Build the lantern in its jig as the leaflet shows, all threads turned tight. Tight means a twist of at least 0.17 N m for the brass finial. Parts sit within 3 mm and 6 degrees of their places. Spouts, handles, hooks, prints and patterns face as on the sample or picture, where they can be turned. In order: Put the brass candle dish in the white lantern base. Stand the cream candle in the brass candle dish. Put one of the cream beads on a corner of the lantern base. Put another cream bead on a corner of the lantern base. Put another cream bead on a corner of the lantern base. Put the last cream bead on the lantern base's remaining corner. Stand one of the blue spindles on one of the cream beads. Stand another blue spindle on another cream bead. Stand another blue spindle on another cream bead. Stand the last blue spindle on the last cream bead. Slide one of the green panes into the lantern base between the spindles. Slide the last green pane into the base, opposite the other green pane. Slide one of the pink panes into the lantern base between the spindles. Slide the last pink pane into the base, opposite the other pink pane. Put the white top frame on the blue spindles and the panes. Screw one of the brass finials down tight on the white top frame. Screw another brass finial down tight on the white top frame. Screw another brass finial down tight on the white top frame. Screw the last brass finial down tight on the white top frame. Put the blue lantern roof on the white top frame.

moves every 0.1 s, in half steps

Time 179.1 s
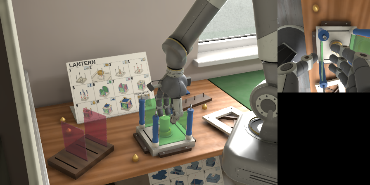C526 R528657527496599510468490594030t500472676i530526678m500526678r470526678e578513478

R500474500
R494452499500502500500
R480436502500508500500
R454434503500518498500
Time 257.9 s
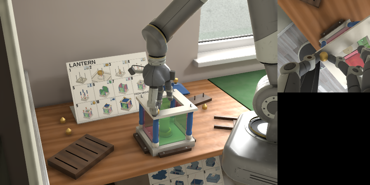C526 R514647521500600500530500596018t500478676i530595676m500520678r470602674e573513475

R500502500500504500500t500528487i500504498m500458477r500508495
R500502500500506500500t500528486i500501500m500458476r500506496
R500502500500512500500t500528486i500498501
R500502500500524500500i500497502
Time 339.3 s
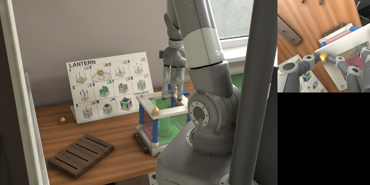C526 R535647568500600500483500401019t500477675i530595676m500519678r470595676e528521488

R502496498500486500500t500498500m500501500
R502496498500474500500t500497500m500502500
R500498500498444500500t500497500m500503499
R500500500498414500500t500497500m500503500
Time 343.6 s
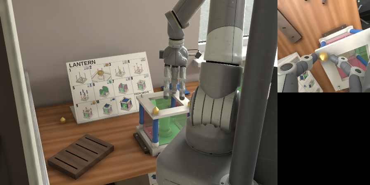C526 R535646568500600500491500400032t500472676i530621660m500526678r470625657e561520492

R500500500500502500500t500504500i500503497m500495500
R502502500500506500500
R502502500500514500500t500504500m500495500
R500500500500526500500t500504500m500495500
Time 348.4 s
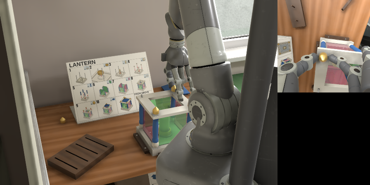C526 R535647568500600500551500414030t500471676i530607671m500524678r470602673e532520488

R500500500500398500500i500513491m500503500r500520487
R500500502500398500500i500508494r500515489
R502498502500398500500i500508493r500510492
R500498502500398500500i500508493r500507494e527496503
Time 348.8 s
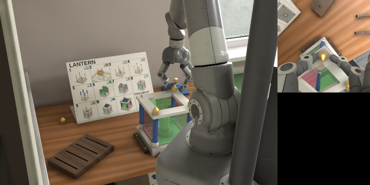C526 R535647569500600500597500476032t500471676i530619662m500526678r470621660e536519489

R500500500500398502500
R500500502500398502500r500502498
R500500500500398500500
R500500500500398500500i500505496
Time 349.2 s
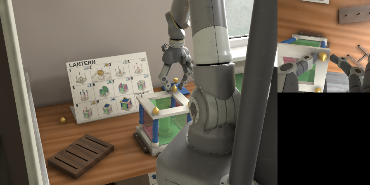C526 R535647569500600500590500543032t500471676i530620661m500526678r470624657e541519489

R500500500500398500500
R500500502500398500500
R498498500500398500500
R498500500500400500500
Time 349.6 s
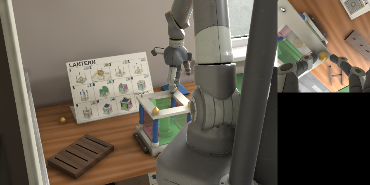C526 R535647569500600500534500594032t500471676i530625657m500526678r470624657e545519490

R500500500500398500500
R500500500500398500500
R500500500500398500500
R498500500500398500500
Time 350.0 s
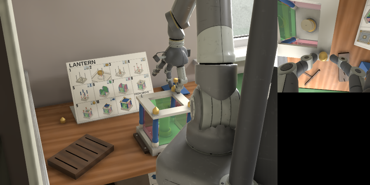C526 R535647569500600500449500586032t500471676i530625657m500526678r470624657e548519490

R500500500500398500500e523502504
R500500498500398500500
R500500498500398500500
R498498498500400500500
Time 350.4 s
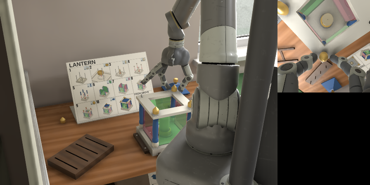C526 R535647569500600501406500534032t500471676i530625657m500526678r470624657e552519491

R498500500500398500500
R502500500500398500500
R502500498500398500500
R500500498500398500500
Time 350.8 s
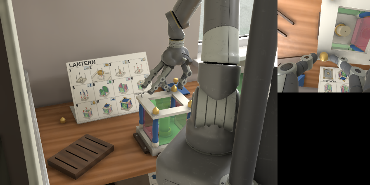C526 R535647569500600500409500458032t500471676i530625657m500527678r470624657e556519491

R500500498500400500500
R500500500500398500500e525504505
R500500500500398500500
R502500500500406500500
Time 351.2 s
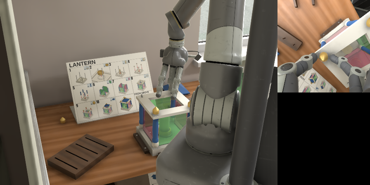C526 R535647568500600500474500403032t500471676i530625657m500527678r470624657e561520492

R500500498500442500500
R500500498500480500500
R500500500
hold
Rt500505500m500495500
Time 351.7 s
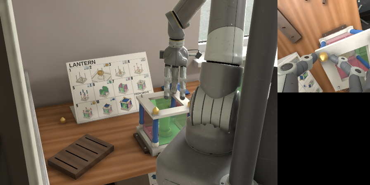C526 R535647568500600500491500400032t500471676i530625657m500526678r470624657e562521492

R500500500500504500500t500506500
R500500500500508500500m500495500
R500500500500514500500t500506500m500494500
R500500500500526500500t500501500m500494500
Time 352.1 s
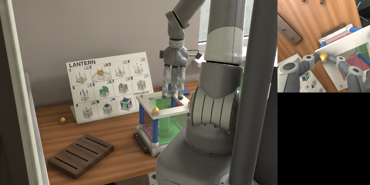C526 R535647568500600500485500401022t500476676i530625657m500521678r470624657e562520492

R500500500500556500500t500501500m500499500
R500500500500586500500t500504498i500498501m500495497r500499501
R500500500500600500500t500508497i500495504m500491496r500495504
R500500500500602500500t500509497i500493506m500488495r500493506
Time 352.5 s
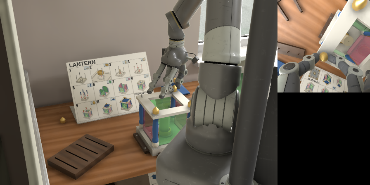C526 R535647568500600500427500432020t500477676i530622659m500520678r470622659e558520492

R500498500500602500500i500492506r500492506
R498498500500602500500i500492506m500488496r500492506
R498498502500602500500i500492506r500492506
R500498502500602500500i500492505r500492505e488500500
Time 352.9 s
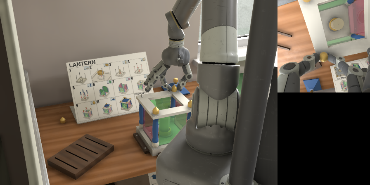C526 R535647569500600500400500503019t500478676i530613666m500520678r470612666e553519491

R500498502500602500500i500492505r500492505
R500498502500602500500i500492505r500492505
R500498502500602500500i500492505r500492505
R500498502500602500500i500492505r500492504
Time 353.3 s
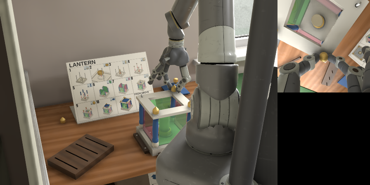C526 R535647569500600500431500573019t500478676i530603672m500520678r470603672e550519491

R502498502500602500500i500492504r500491504
R502498502500602500500
R502500502500602500500
R502498502500602500500i500497501r500498502
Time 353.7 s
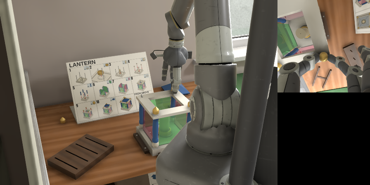C526 R535647569500600500503500600019t500477676i530596676m500520678r470596675e546519490

R502498500500602500500e491500496
R502500500500602500500
R504498499500602500500
R502498500500602498500
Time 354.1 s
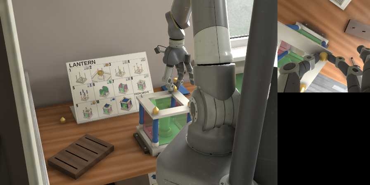C526 R535647569500600500572500569019t500477676i530594676m500519678r470595677e543519490

R502500500500602498500
R502500500500602500500
R502498498502602500500
R502498498500602500500
